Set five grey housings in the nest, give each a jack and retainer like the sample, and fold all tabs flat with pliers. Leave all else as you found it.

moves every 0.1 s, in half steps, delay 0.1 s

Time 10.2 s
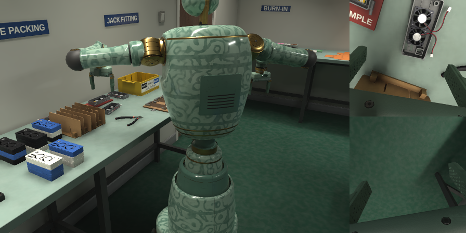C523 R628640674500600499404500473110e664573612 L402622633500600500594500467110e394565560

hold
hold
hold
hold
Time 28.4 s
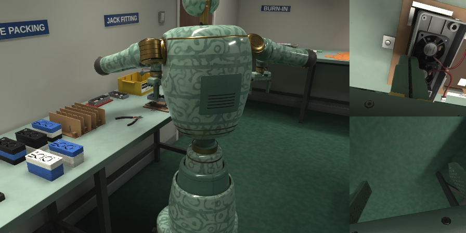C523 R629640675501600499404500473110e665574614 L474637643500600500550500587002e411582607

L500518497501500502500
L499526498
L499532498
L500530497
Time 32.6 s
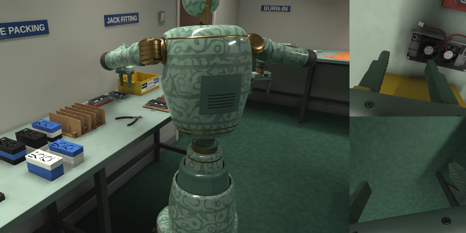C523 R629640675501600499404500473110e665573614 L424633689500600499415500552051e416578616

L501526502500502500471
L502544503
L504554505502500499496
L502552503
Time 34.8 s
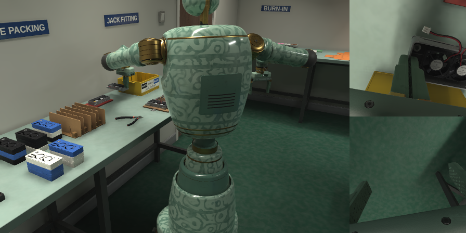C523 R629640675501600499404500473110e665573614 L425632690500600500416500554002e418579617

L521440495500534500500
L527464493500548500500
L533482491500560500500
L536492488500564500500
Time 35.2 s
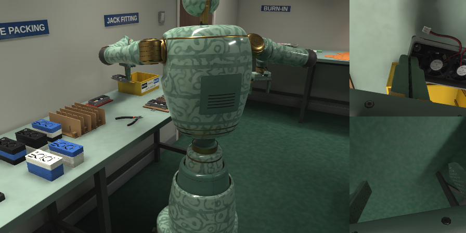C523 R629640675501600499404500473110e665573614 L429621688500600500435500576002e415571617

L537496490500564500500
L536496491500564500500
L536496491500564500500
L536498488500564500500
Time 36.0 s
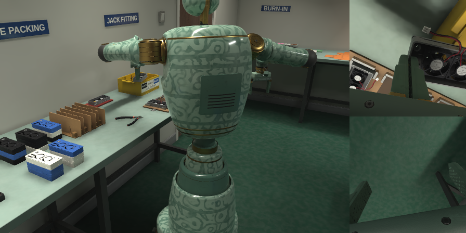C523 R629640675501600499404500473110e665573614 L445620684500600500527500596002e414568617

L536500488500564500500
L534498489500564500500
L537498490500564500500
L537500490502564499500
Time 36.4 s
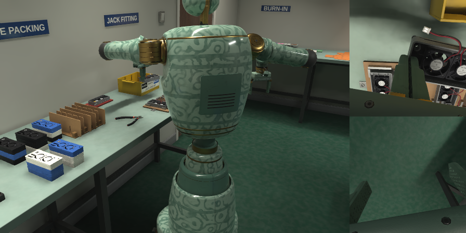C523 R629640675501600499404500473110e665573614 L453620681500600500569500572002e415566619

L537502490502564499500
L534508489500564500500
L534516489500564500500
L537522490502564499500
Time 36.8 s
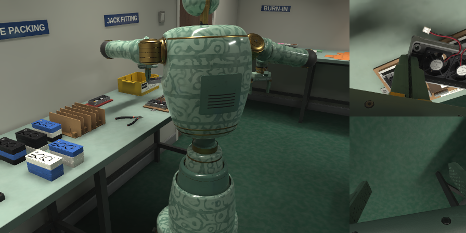C523 R629640675501600499404500473110e665573614 L460622679500600500595500531002e417564621

L536526488500562500500
L536530488500562500500
L537530490502564499500
L533530491500560500500
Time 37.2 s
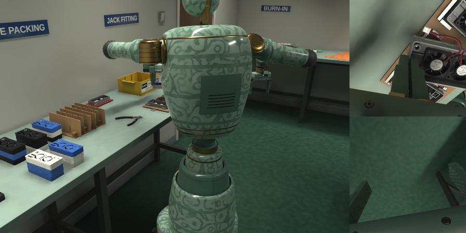C523 R629640675501600499404500473110e665573614 L468628677500600500599500484002e419565623

L530528490500554500500
L520524493500536500500
L512518496502520499500
L503508498
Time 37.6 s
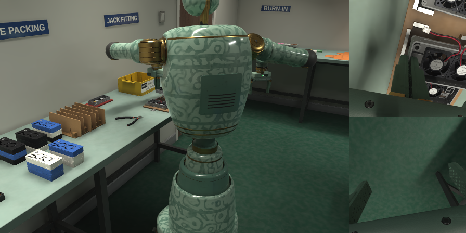C523 R629640675501600499404500473110e665573614 L474634675499600500588500452002e422567625

hold
hold
hold
L500506500
L500514500499500498500
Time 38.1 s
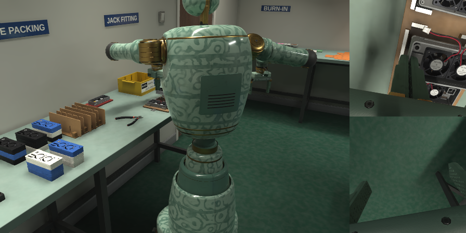C523 R629640675501600499404500473110e665573614 L474635675500600501587500450002e422567625

L501526502
L501532502497502500500
L500532500
L500530500
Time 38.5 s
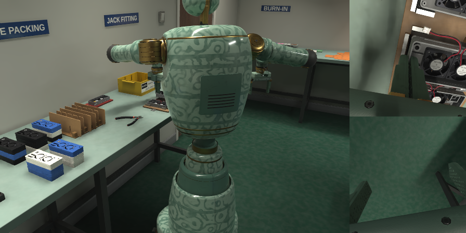C523 R629640675501600499404500473110e665573614 L474641676500600499586499450002e423570626

L500524500
L500518500
L500512497
L499506498
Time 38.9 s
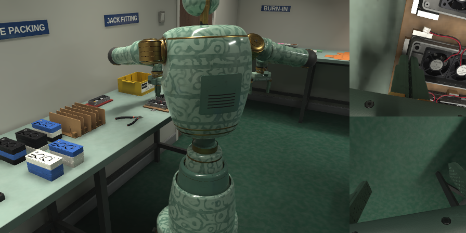C523 R629640675501600499404500473110e665573614 L474646676501600499586499450002e424573626

hold
L500500500
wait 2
L499498498500500500512
hold
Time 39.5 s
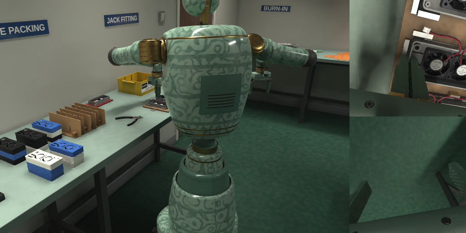C523 R629640675501600499404500473110e665573614 L474647676501600499586499450002e425574626

hold
hold
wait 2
L500492500
L500480500
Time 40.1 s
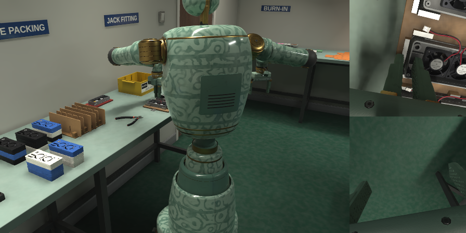C523 R629640675501600499404500473110e665573614 L474646675501600499586499450014e424574626

L495464496
L484452489
L462444479
L437440469
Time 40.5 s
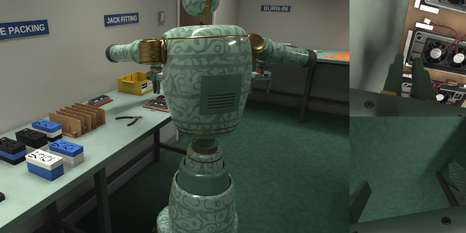C523 R629640675500600499404500473110e665573614 L471638674500600499586499450014e422570625

L420440462500500500500
L409440455
L407446452501500502500
L406450450
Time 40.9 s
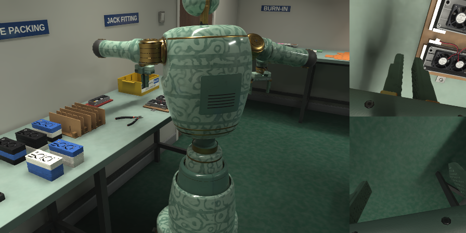C523 R629640675500600499404500473110e665573614 L454625666501600500586499450014e410562612

L403452450
L400452449
L400454449
L403458450
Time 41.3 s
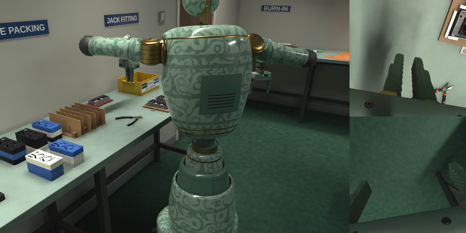C523 R629640675500600499404500473110e665573614 L433615656501600500586500450014e400555594

L403464450
L404470451
L424480462
L449488475500500503500
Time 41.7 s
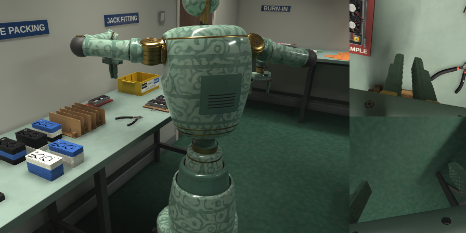C523 R629640675500600499404500473110e665573614 L413608646501600500586499450014e395553576

L473494487
hold
hold
hold
hold
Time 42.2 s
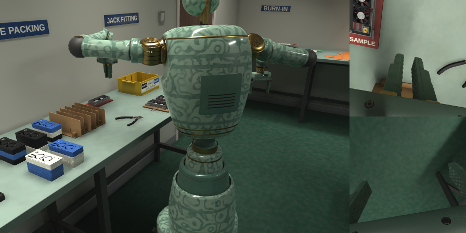C523 R629640675501600499404500473110e665573614 L408607643500600500586500450014e395553572

R500500503502498499500
R498498511506494498500
R495498521510492497500
R493498530515488496500
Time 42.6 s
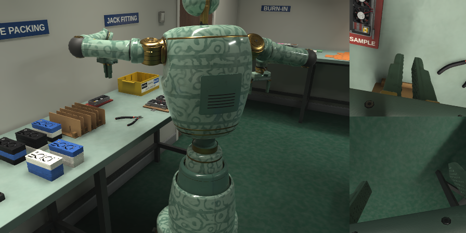C523 R629640676502600502404502471110e665573614 L408607643500600500586500450014e395553572

R490496537519482496500
R488492544524478495500
R485488554528474494500
R479482563534470492500e498488517
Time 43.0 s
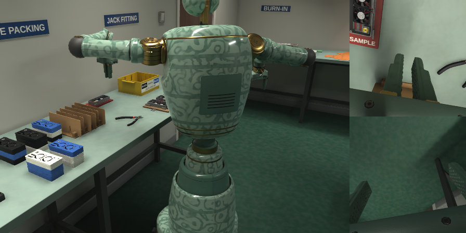C523 R626639685504598518410511459110e664573616 L408607643500600500586500450014e395553572

R473476567537464490500
R467468569540456487500
R459460573544450485500
R451452571545446484500
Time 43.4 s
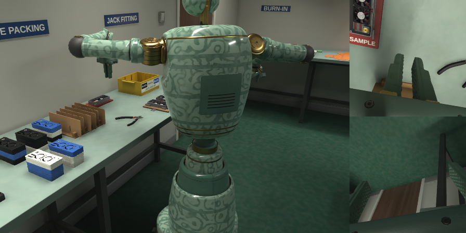C523 R620633700503589545427532440110e664569621 L408607644500600500586500450014e395553572

R438442568550440480500
R427434556553434478500e497490510
R418428544554428475500e498498504
R410424530556422471500e499486508
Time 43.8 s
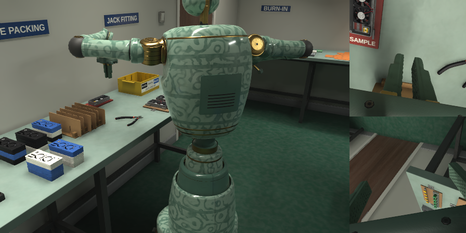C523 R606621714487568572466566433110e663564625 L408607644500600500586500450014e395553572

R404424514559420466500e497478510
R400426497563416464500e498480507
R403432477565414460500
R410438462568414454500
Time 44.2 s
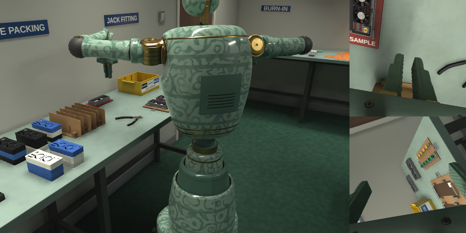C523 R586605716455542579521591464110e663559627 L408607644500600500586500450014e395553572

R419448451573412451500
R431462444575414450500
R445478436578416447500
R463498433578418447500
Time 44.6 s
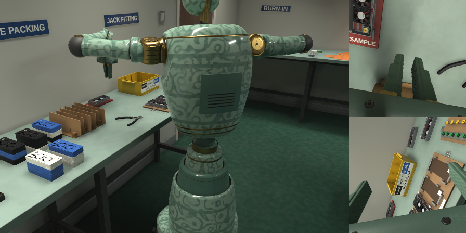C523 R570595705423528557555575538110e663557627 L408607644500600500586500450014e395552572

R478518434576418444500e500516500
R495534436574420442500e498514504
R512546446567424443500
R530554453563426444500
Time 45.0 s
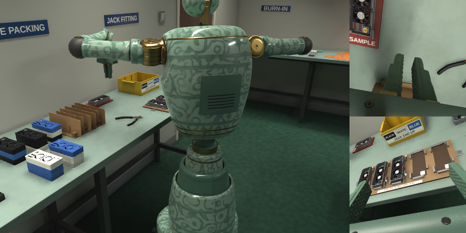C523 R566600692413542525534516593110e663560627 L408607644500600500586500450014e395554572

R544560462556428444500e496590491
R559560476548432444500e500584493
R569568486547428435500e493526518
R584568495545428429500e491494524
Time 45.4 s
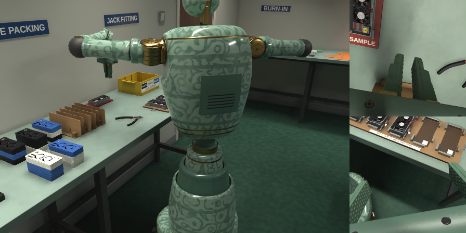C523 R575610685425565506488477597110e662563627 L409607644500600500586500450014e395554572

R601564502542426426500e491496522
R612552509536430428500e493498518
R592526514522450446500e494498515
R574514512512464456500e495498514
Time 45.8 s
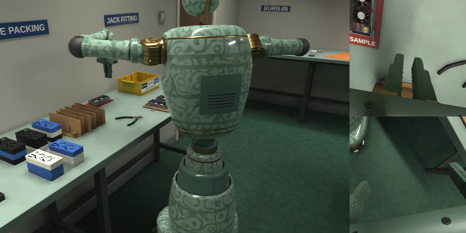C523 R593621686459591499436473572110e661562630 L408607644500600500586500450014e395553572

R568506514510470460500e494500512
R558500514508476467500
R550498510504482472500
R542494509504486475500
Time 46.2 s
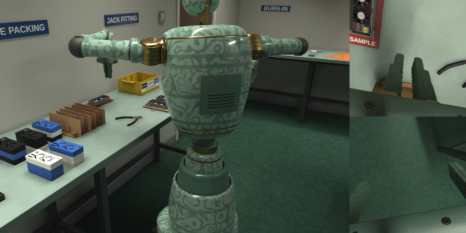C523 R607622689486599499417489555110e660562632 L408607644500600500586500450014e395553572

R533494508503488480500
R524494505502492486500
R515496504501496492500
R508498501499498496500
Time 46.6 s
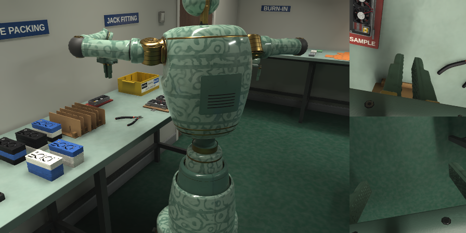C523 R613621690499600500412499548110e660562633 L408607644500600500586500450014e395553572

hold
hold
hold
B500498502
B500494508
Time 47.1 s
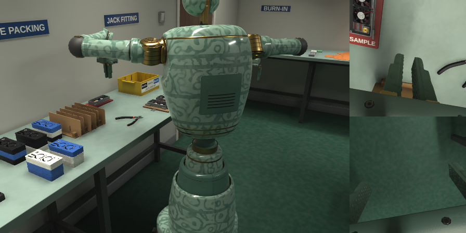C523 R614621690500600500412500548110e660562634 L408607643500600500586500450014e395553572

B500489515
B499485521
B499480527
B500475534
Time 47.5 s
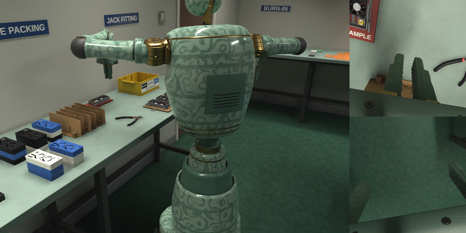C523 R613621695500600500410500543110e661562640 L410607638500600500589500454014e399553567

B500470540
B500466545
B500463551
B500459556
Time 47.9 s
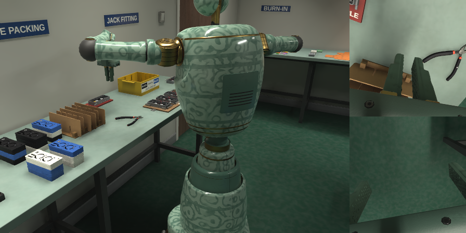C523 R609621708500600500405500532110e663562657 L414607626500600500594500466014e412553555

B501456560
B501452565
B501449569
B501446573
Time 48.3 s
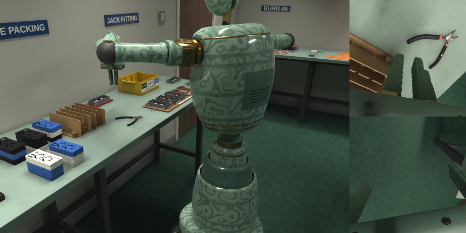C523 R599621725500600500401500513110e662562685 L424607608500600500599500484014e433553539

B502445575
B502442579
L501500502 B502441580
B502439582
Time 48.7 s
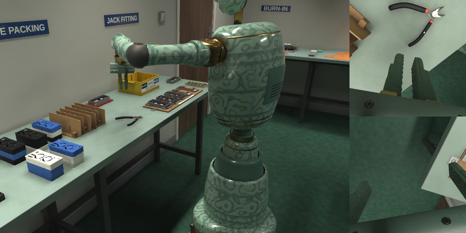C523 R584621744500600500400500490110e655562718 L440607589500600500600500507014e465553524

B502439583
B502439583
B502438584
B502440582
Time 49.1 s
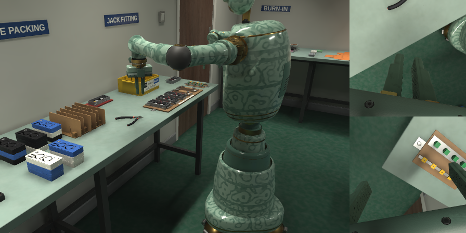C523 R562621759500600500406500465110e638562753 L462607574500600500595500532014e502553517

B502439583
B502441580
B501443577
B501444576
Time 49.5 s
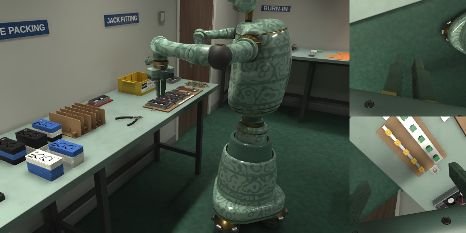C523 R539621769500600500417500444110e613562781 L487607565500600500584500554014e540553519

B501447573
B501449570
B501452565
B501455560
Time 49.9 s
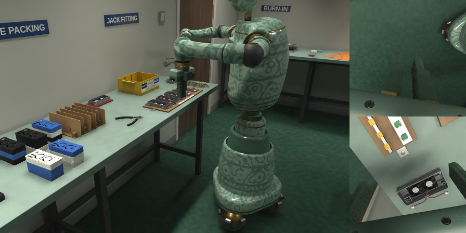C523 R516621772500600500431500427110e586562800 L510607562500600500571500571014e572553529

B501458556
R500500500 B500463550
B500466546
B500471540
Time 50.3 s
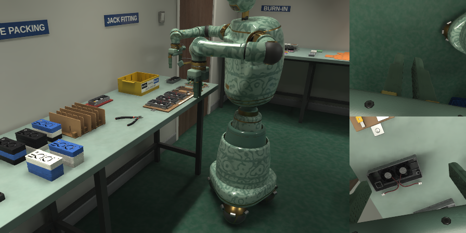C523 R499621772500600500444500417110e562562811 L527607563500600500558500581014e595553541

B500476533
B499480527
B499485521
B500490514
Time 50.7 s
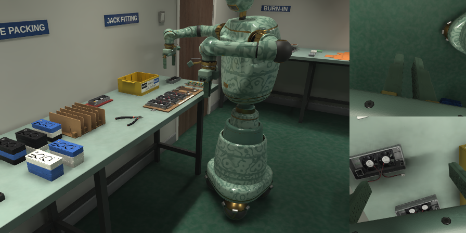C523 R489621770500600500452500412110e547562815 L537607565500600500550500587014e607553550

B500494507
hold
hold
hold
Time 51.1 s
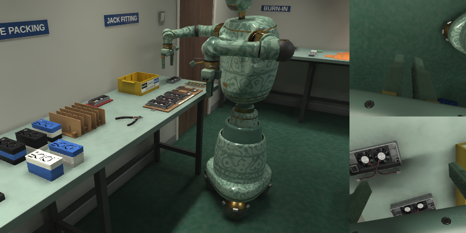C523 R487621770500600500454500411110e543562816 L539607565500600500548500588014e611553553

hold
hold
hold
R506510501500500500485
R508522501500502500460
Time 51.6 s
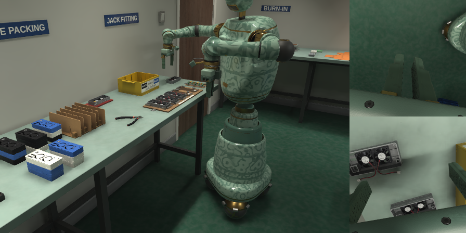C523 R487621770500600500454500411110e543562816 L539607565500600500548500587014e611553553

R514536502500504500460
R518544504500504500460
R515540504500504500500
R510528503500504500460
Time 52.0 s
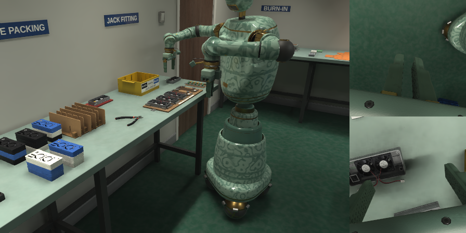C523 R490629770500600500452500412084e544562817 L539607565500600500548500587014e611553553

R506516501500502500480
hold
hold
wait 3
R501512504501498502491
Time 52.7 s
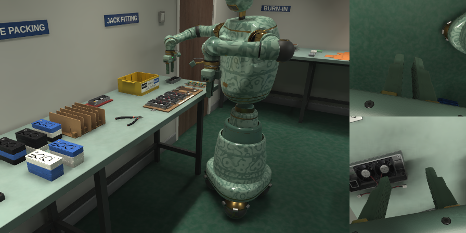C523 R491632770501600500451500413050e545563817 L539607565500600500548500587014e611553553

R502528506501498502473
R502546509
R502558509500498500495
R503556508
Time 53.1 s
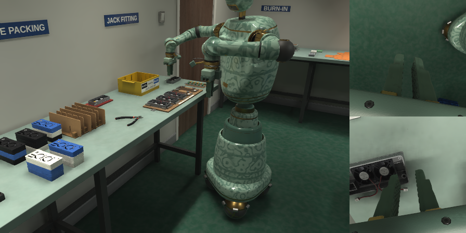C523 R491638771500600501452501413023e545564817 L539607565500600500548500587014e611553553

R501546504
R501530502
R500518500
R500508500
